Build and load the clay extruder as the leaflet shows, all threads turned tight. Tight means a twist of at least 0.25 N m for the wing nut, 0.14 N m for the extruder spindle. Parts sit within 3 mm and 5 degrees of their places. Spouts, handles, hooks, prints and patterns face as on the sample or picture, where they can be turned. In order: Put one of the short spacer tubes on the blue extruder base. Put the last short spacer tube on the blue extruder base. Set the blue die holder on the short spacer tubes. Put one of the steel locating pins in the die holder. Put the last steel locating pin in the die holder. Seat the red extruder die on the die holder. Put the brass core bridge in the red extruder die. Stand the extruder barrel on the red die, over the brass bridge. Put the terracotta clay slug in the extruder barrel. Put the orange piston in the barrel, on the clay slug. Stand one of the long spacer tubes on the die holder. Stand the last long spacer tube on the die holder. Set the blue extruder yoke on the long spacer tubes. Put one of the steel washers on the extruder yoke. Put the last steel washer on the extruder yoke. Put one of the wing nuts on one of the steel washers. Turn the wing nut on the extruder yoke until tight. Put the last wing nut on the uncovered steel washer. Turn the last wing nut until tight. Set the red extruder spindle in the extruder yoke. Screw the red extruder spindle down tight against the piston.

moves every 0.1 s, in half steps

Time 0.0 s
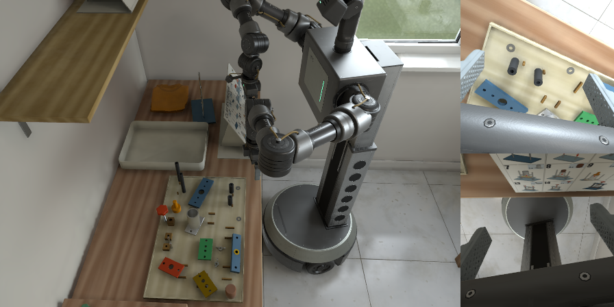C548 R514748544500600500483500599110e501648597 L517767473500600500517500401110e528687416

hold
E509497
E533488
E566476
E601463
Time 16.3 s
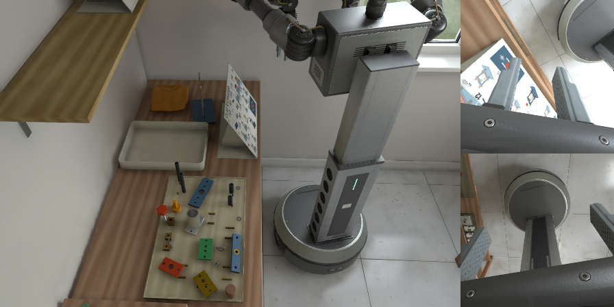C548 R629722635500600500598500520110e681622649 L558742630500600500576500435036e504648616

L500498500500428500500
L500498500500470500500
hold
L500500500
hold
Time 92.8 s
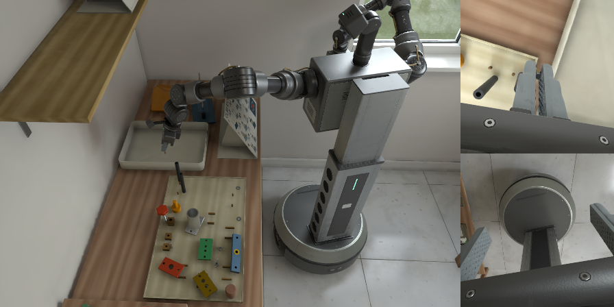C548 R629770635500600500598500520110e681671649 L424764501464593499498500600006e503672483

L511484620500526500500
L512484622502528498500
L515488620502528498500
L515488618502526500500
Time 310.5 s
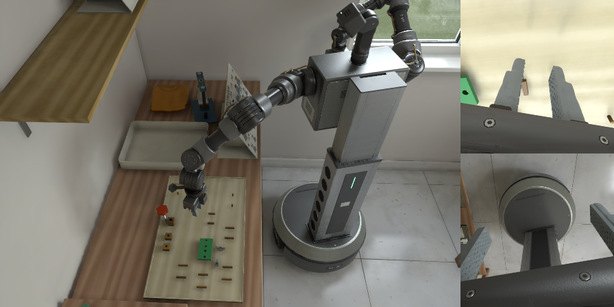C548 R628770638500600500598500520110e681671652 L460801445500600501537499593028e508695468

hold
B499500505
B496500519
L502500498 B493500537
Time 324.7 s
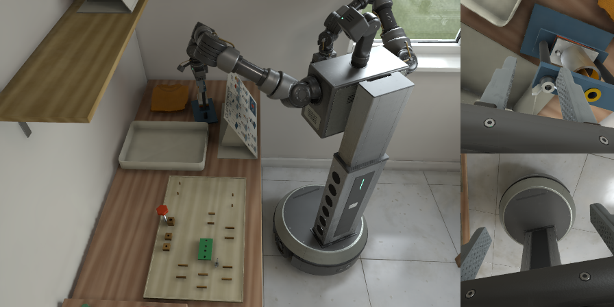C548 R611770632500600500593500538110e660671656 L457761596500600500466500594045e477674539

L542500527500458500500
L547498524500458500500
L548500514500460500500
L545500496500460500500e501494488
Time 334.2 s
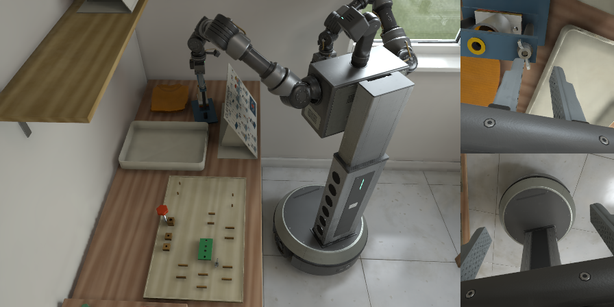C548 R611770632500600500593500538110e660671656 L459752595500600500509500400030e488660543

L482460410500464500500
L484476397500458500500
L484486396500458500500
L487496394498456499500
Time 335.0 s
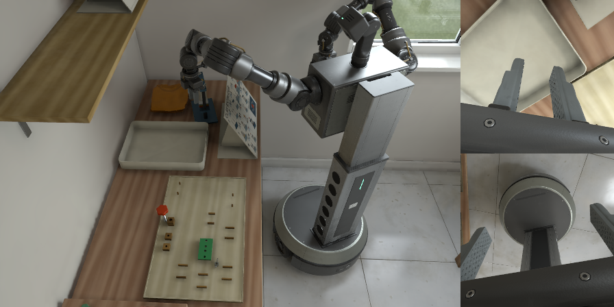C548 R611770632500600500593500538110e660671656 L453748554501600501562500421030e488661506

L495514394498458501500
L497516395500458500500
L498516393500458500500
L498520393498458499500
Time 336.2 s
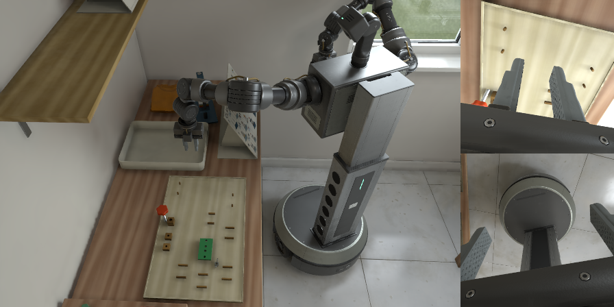C548 R611770632500600500593500538110e660671656 L455762491500600501600500497030e507672465

L512528399498458499500
L512530399498458501500
L512530401499460502500
L514530400500460500500
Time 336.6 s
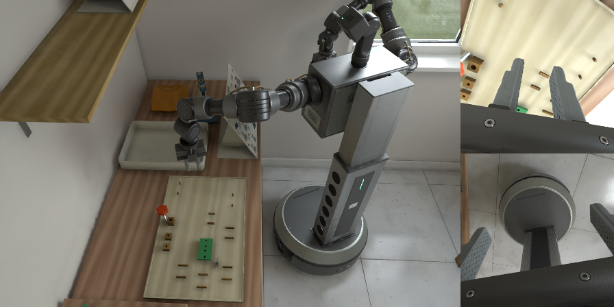C548 R611770632500600500593500538110e660671656 L457768471500600501597500526030e513675458

L516532401500460500500
L518534401498458499500
L520534402498458499500
L522534402498458499500
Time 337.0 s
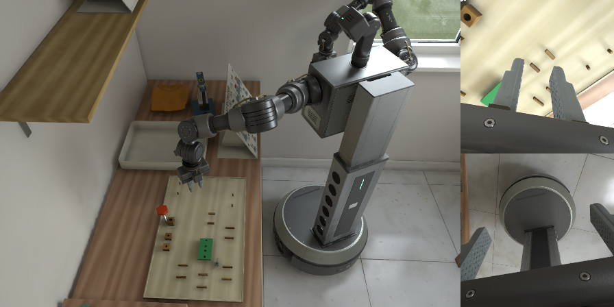C548 R611770632500600500593500538110e660671656 L461775451501600500585499553030e518680452

L522534402499458502500
L524536403499458502500
L526536403498458499500
L527538406498458499500
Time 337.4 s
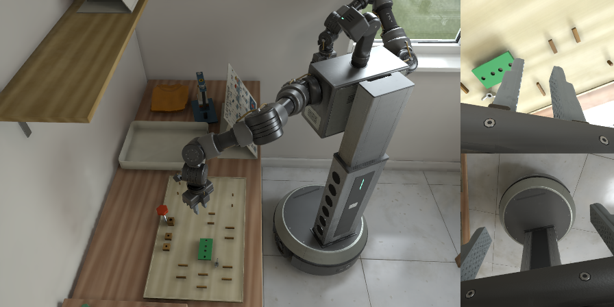C548 R611770632500600500593500538110e660671656 L466782432500600500566500575030e521687447

L527540406498458499500
L529542406500458500500
L531542409500460500500
L532544409498458499500
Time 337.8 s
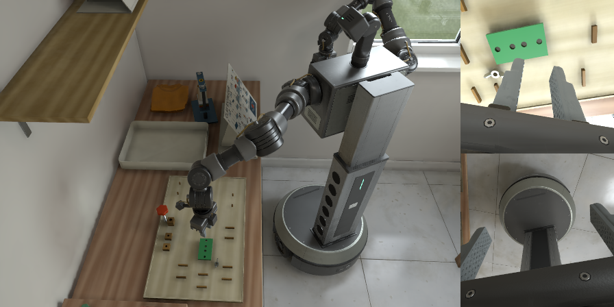C548 R611770632500600500593500538110e660671656 L472791413500600501542499591030e522696444

L534546410498458499500e495564488
L535548416498460499500e491576489
L535550421500460500500e481578494
L527544443500468500500e479560502
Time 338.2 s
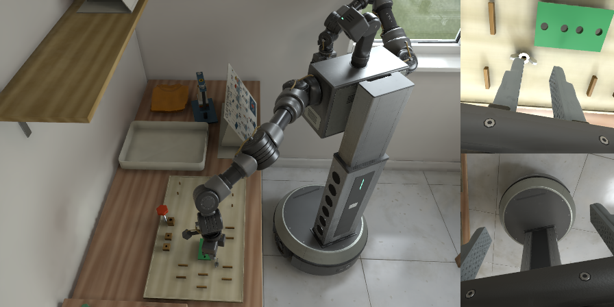C548 R611770632500600500593500538110e660671656 L479800397500600501515499599030e519710443

L517536463498472499500e481546507
L509520484498450499500e486538504
L504508495498420499500e488530505
L502500501500400500500
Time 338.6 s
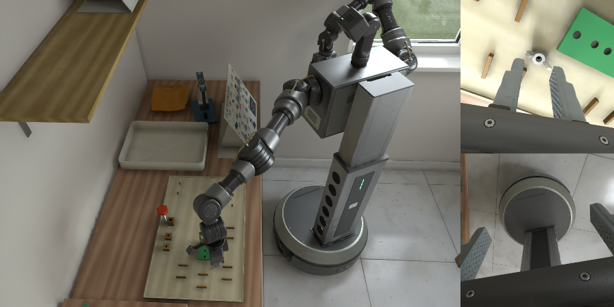C548 R611770632500600500593500538110e660671655 L480804393500600500474500596030e516718444

L500498500500398500500
L500500500500398500500e490516507
L499500502500398500500e496506501
L500500500500398500500e501500498
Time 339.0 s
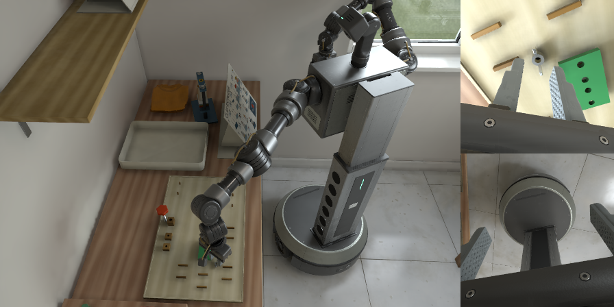C548 R611770632500600500593500538110e660671656 L480804394500600500417500556030e514722445

L500498500500404500500e498502501
L500500500501436498500e497498503
hold
L502500501500496500500
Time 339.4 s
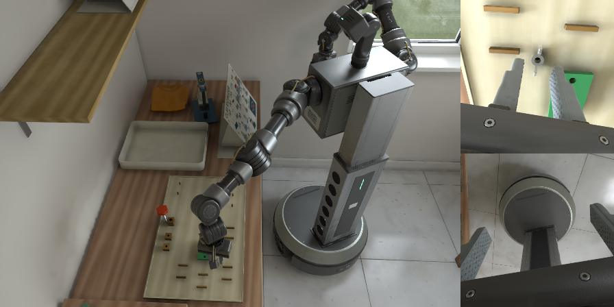C548 R611770632500600500593500538110e660671655 L480804394500600500402500522030e513721445

hold
L502498499
hold
hold
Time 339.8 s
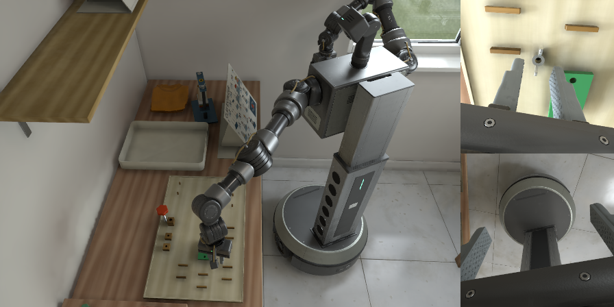C548 R611770632500600500593500538110e660671655 L480804393500600500402500522030e514721444

L497512503498498499497
L496524505498496499500
L499536504e490532507
L499542502500498500497e486538513
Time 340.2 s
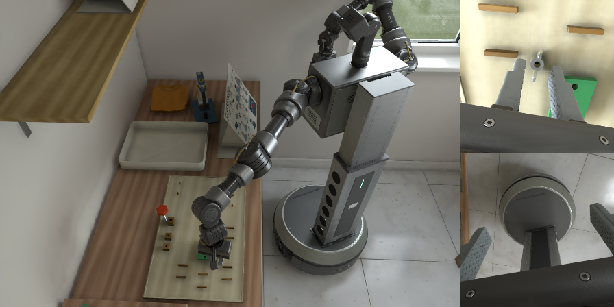C548 R611770632500600500593500538110e660671655 L480809394500600499402500520024e514724445

L499536502e487532509
L500524500500500500497e494518505
L501510498e494508500
Le498502499
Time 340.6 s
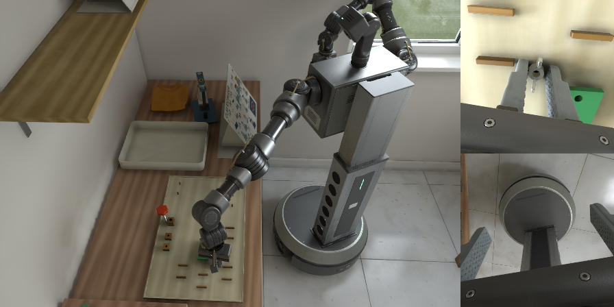C548 R611770632500600500593500538110e660671656 L480813394500600500402500520021e512728446

hold
hold
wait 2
L500500500500500500494
hold
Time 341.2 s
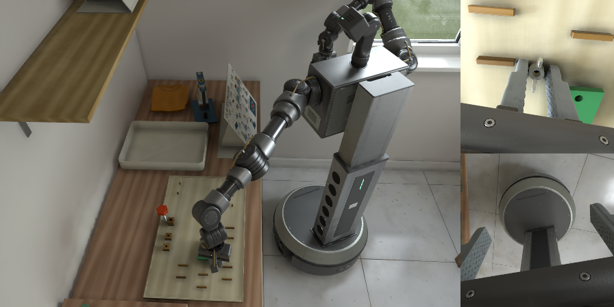C548 R611770632500600500593500538110e660671656 L480813394500600500402500520021e512728446

hold
L500500500500500500495
hold
L500500500500500500495
L500500500500500500504
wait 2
L499486502
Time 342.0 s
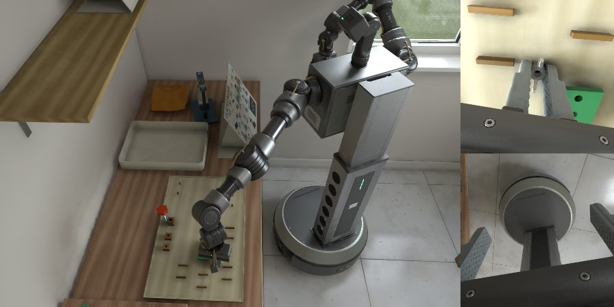C548 R611770632500600500593500538110e660671656 L480813394500600500402500520015e512728446

L499472510
L498454529e553444469
L494438550500502500500e572424467
L490430572500506500500e569410472
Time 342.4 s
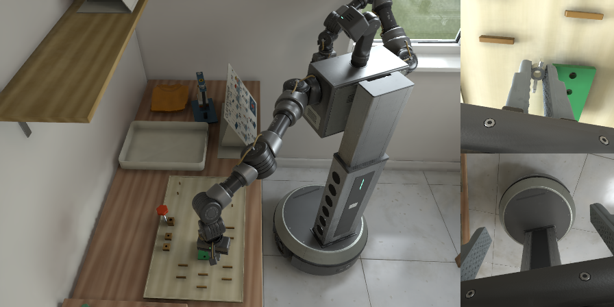C548 R611770632500600500593500538110e660670656 L479805399500600499402501520015e521719441

L486434592502506501500e554410485
L483440603502506501500e541414495
L482448605502506501500e524428503
L483454608502506501500e510438509
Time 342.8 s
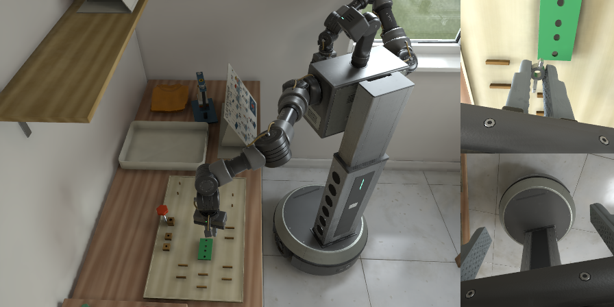C548 R611770632500600500593500538110e660671656 L476793418500600498403500525015e529702440

L483456610502506499500
L483460610502506499500
L483460610502506499500e489454518
L482462611502506501500e481454522
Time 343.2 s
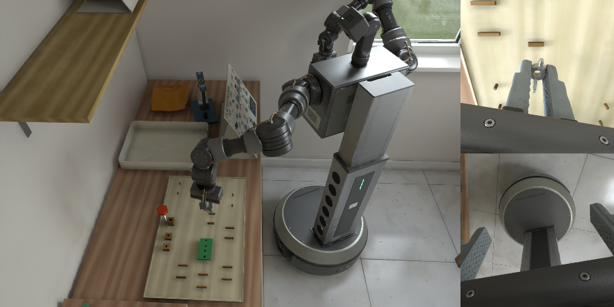C548 R611770632500600500593500538110e660671655 L472784439500600499404500529015e529692442

L482464611502506499500
L482466611502506499500
L483466610502506499500
L483468610502508501500
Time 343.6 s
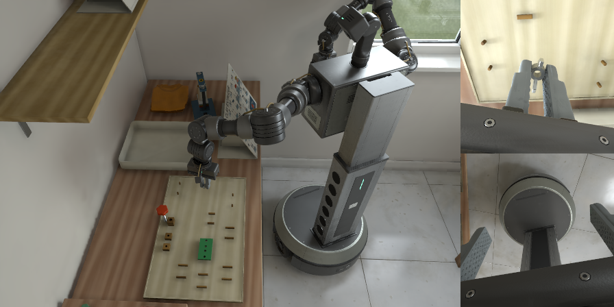C548 R611770632500600500593500538110e660671656 L469778459500600499405500532015e524686447

L483468610e457472533
L480468613502506501500e452464544
L480470613502506499500
L482472611501508498500
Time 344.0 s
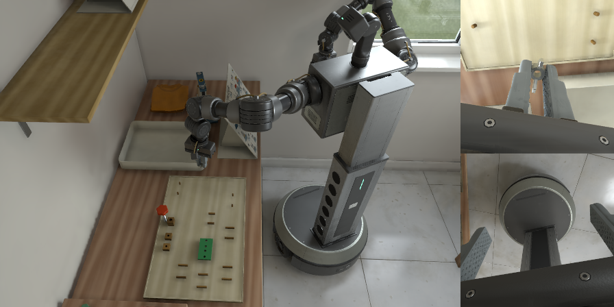C548 R611770632500600500593500538110e660671655 L464771484500600500407500537015e514680455

L482470611500508500500
L482470611502506501500e445472561
L482472611502506501500e446470565
L482472611500506500500e445478567
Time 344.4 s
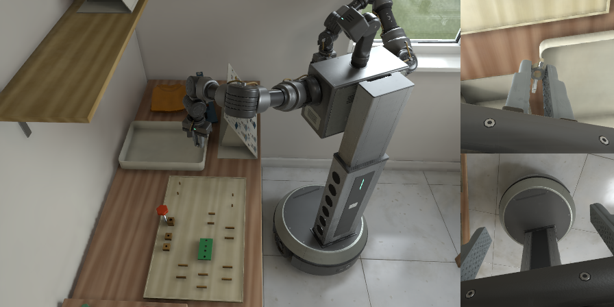C548 R611770632500600500593500538110e660670655 L461766503500600499409500541015e503675466

L482474611502506501500e449476575
L480474613502506501500e449478581
L480474611502506501500e450486579
L480476611502506501500e450496579
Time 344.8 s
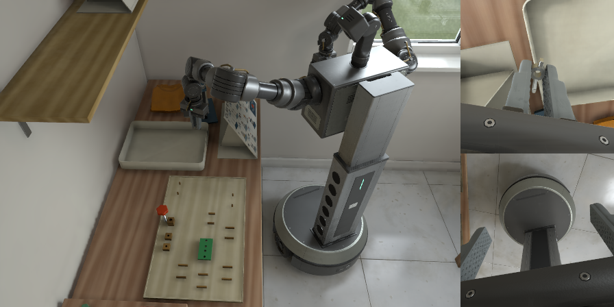C548 R611770632500600500593500538110e660671655 L457760529500600499411500545015e492671482

L480476611502506501500e450506579
L482478613500508500500
L482476613500508500500
L482478613502506501500
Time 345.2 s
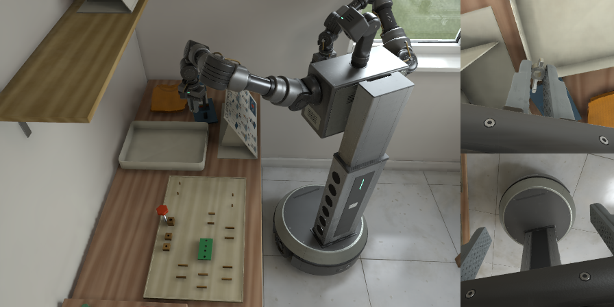C548 R611770632500600500593500538110e660671655 L453756548500600499413501549015e484670500

L481478615502506501500
L482480613502506501500
L479480615502506501500
L479482615502506501500
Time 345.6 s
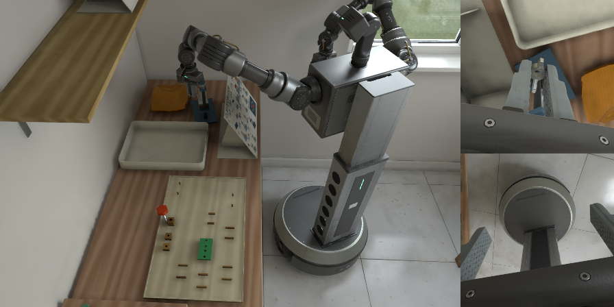C548 R611770632500600500593500538110e660671655 L450752571500600499415501552015e482666522

L481486615502508501500
L482492613502508501500
L482496605502506501500
L485504579501504502500
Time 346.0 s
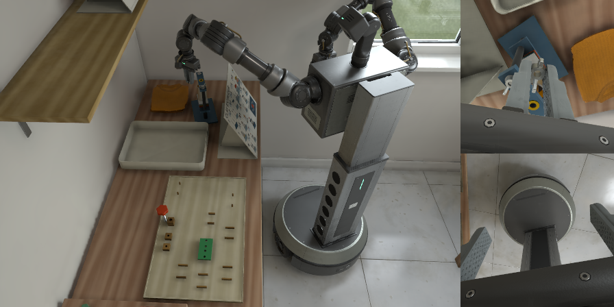C548 R611770632500600500593500538110e660671655 L446750596501600500417501556015e484666546

L490510549501504502500
L496508520
L499502504
hold
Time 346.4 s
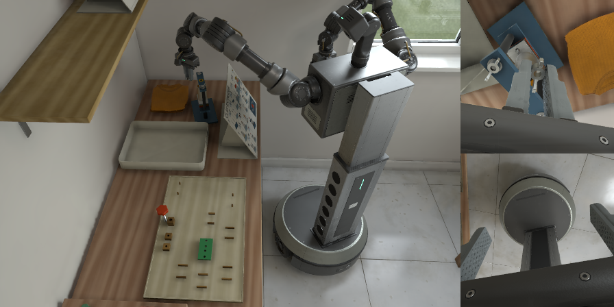C548 R611770632500600500593500538110e660671656 L444752603500600500418500558015e485667553

hold
hold
B500500495
B500500481
